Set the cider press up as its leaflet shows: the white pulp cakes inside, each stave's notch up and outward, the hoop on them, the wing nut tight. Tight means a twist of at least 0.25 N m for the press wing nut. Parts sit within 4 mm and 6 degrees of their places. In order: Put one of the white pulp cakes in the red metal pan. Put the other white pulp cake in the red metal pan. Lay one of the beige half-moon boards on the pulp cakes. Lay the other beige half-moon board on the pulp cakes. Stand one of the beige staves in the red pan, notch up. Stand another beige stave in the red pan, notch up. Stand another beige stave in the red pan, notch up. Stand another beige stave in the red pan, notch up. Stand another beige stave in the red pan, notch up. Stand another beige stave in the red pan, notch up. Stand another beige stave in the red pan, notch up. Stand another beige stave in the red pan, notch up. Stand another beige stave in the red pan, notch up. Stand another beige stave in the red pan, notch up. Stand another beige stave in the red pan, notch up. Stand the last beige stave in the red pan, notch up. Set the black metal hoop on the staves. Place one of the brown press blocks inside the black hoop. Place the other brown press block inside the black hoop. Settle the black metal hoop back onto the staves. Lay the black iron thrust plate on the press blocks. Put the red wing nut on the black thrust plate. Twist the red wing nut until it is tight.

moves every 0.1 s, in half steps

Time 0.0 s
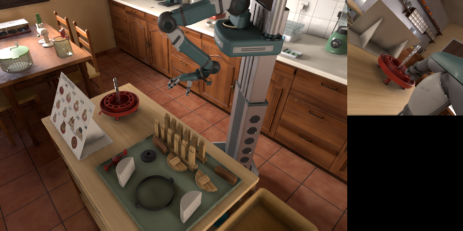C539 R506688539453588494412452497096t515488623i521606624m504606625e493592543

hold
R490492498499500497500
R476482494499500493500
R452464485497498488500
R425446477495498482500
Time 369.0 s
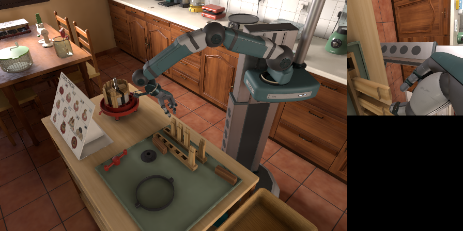C539 R495680477536581454565513575013t515527625i515567625m507544575e539591488

R501504499531524477500
R501502499515510489500
hold
R501502501500500500500
hold
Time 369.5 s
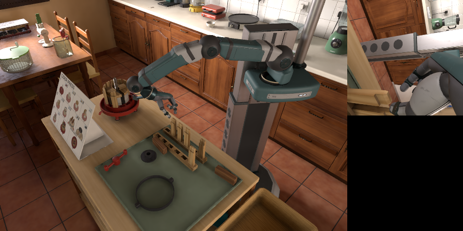C539 R496681477540583462574496568013t515527625i515567625m507544575e537600486

hold
R499514501
R500530503
R501538501
R501536501
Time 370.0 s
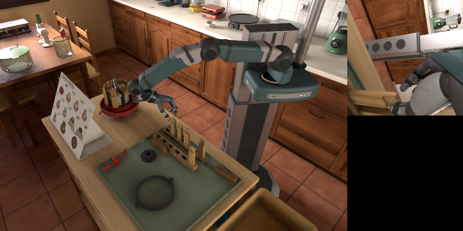C539 R496686478540583462574496568013t515527625i515567625m507544575e536603487

R500522500500500500500
R500508500
hold
Rt500507500i500496500
hold
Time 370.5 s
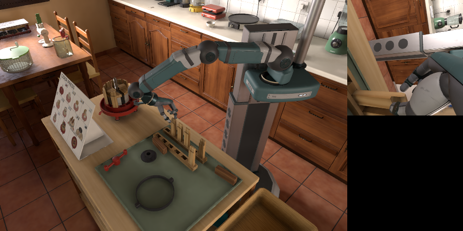C539 R496689478540583462574496567012t515528625i515566625m507544575e536606486

Rt500506500i500496500
Rt500505500i500495500
Rt500505500
Rt500505500i501495500
Rt500505500i501495500
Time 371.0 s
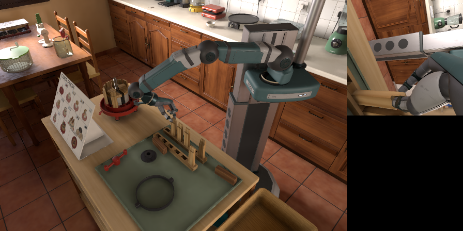C539 R496689478540583462574496567000t515537625i516560626m507544575e536606487

Rt500502499i500499499
Rt500505498i500495498m500500498
Rt500506497m500500497
Rm500500497
Rm500500497
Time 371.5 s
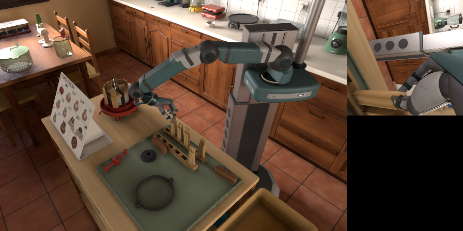C539 R496689478540583462574496567000t515539624i516559625m507544572e536606486

Rt501505499m500500497
Rm500500497
hold
R500498500m500500497
R500488500
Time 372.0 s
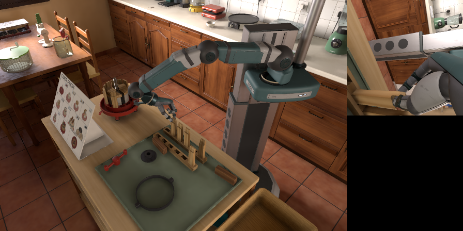C539 R496689478540583462574496568000t516539624i516559625m507544567e536606487

R499478501
R496464504495496503500
R488454511485492508500
R471458523470480519500
R457468536455468529500
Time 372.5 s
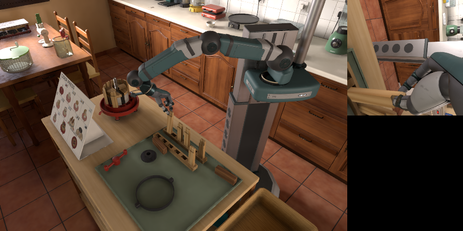C539 R491679481536580451565515574000t516539624i516559625m507544566e537597489

R443476548446454540500
R436480556446442548500
R434482559453432552500
R435482560463428553500
R437482562473424554500
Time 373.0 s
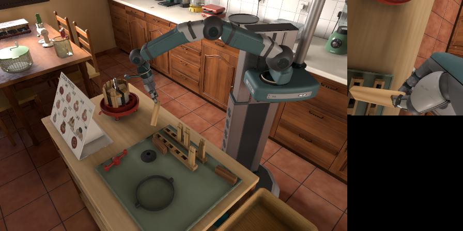C539 R474673497538571441497565576000t516538624i516559625m507544566e541586501

R437480564483418555500
R438478566494416554500
R440478567503416554500
R444478568516414552500
R450478571524414551500
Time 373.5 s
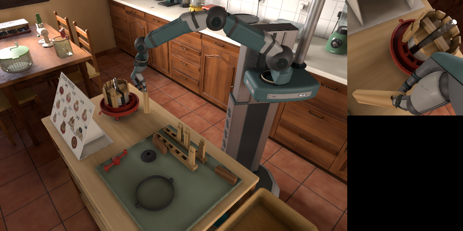C539 R457668516536590474419543539000t516538624i516559625m507544566e545578508

R454480575535416548500
R456480576543420544500
R459482579552424544500
R462486579560428541500
R466490571560440535500
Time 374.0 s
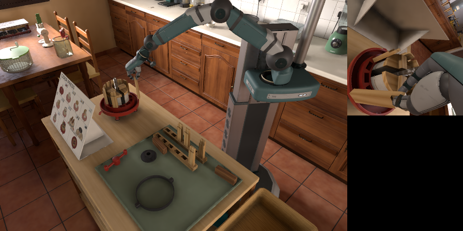C539 R444663540496594533402503480000t516539624i516559625m507544566e551571513

R465496557555454528500
R462508533539470519500
R465518512520484510500
R472524499509492505500
R478526494
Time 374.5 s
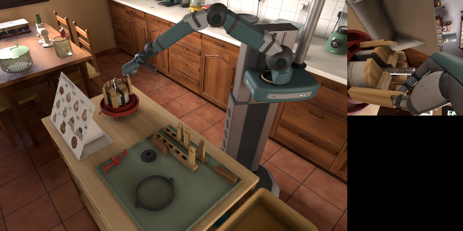C539 R435666546476582553408498460000t516539624i516559625m507544566e548577515

R487522494
R496516496
R499508499
hold
hold
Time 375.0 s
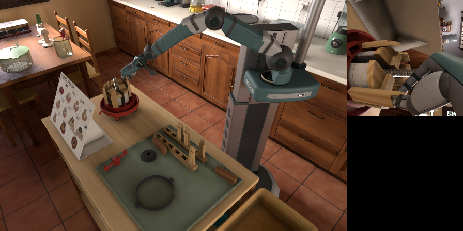C539 R433669546475582552408498460000t516539624i516559625m507544566e546580515

hold
R500502497501498499500
R500506497505494494500
R500508497505494494500
R500510497
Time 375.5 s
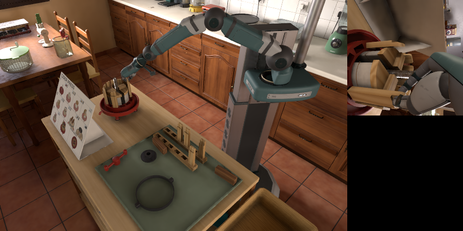C539 R433670545476581554410502457000t516538624i516559625m507544566e545581515

R501510499t499505498i501494498
R501510501
R500510503
R500510503
R502510504
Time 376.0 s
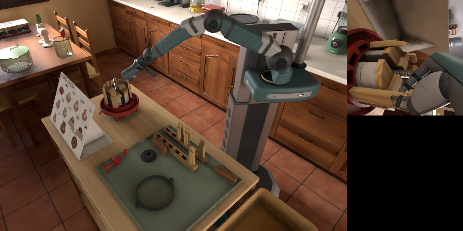C539 R433673546476581554410502457000t515538624i516558625m507544566e544583515

R502510504
R501510501
R501510501
R501512501
R500512500
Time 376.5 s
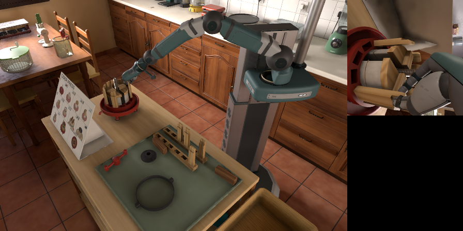C539 R434677546476581554409502458000t515538624i516558625m507544566e544584515

R500510500
R500510500
R500508500
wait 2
Rt500505499i500496499
Rt500502500i500498500
Rt500499500i500501500
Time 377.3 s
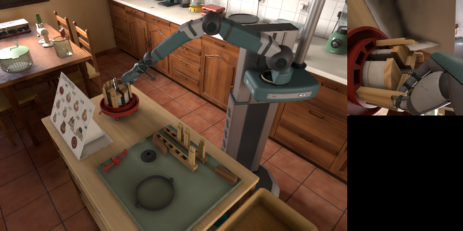C539 R434678546476581554409502458000t515538625i516559625m507544566e543586515

Rt500497500i500503500
Rt500496500i500503500
hold
Rt500496500m500500502
Rm500501503
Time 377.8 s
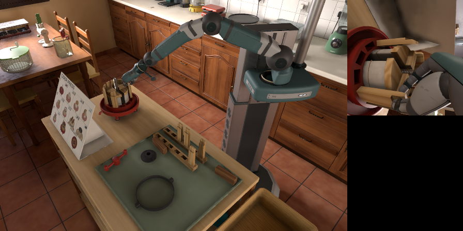C539 R434678546476581554409502458005t515533625i516562625m507544567e543586516

Rm499501504
hold
Rm500500502
R501486501m500500502
R501470501
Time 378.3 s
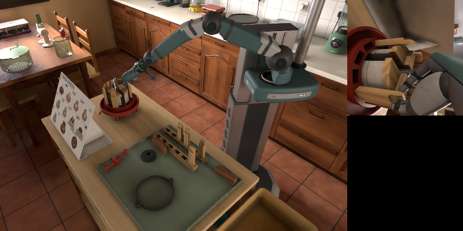C539 R434677546476581554409502458007t515532625i516562625m506545572e543585515

R500460500m500500502
R500460500
R500474500m500499501
Rm500499501
R500498500
hold
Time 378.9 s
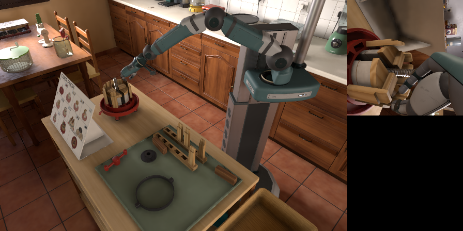C539 R434670546476581554409502458006t515532625i516562625m506544574e545581515

Rt500497500i499503500
R501496493492506503500t500485500i499515500
R502492483481516507500t500478500i499522500
R495486469467528513500i500518500
R482482457453538522500
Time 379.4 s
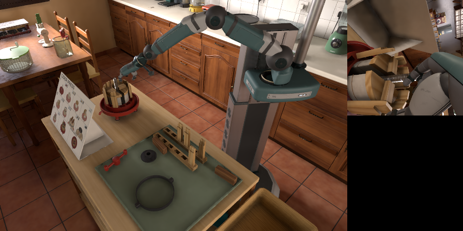C539 R433668541477588541404488473037t515511625i515583626m506544574e546579514

R454486456448540528500
R423492460447536533500
R403498467455528532500
R398500473465520530500
R415502481476512527500
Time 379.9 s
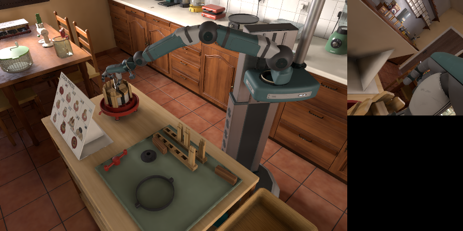C539 R410666531460591511410459511040t515509625i515584626m506544574e539594512

R441502488485506519500
R468500493493502510500
hold
R499500499500500503500
hold
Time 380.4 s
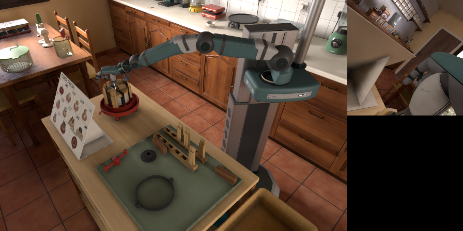C539 R404666529454588508413453515040t515509625i515584626m506544574e536605511

Rt500504500i500497500
R506518500t500506500i500490500
R513542498i500495500
R513552498t500504500i500495500
R507546498t500503500i500497500
